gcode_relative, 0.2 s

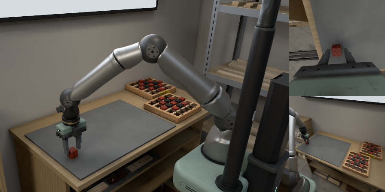R 503 376 847, 0 0 -100, 1 -100 0, 47. Camera -338 930 1530, 60 -69 -40, -74 -67 6

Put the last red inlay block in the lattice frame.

G91 G1 X0.2 Y0.0 Z-0.4 A0.0 B0.0 C-0.2 S46.7
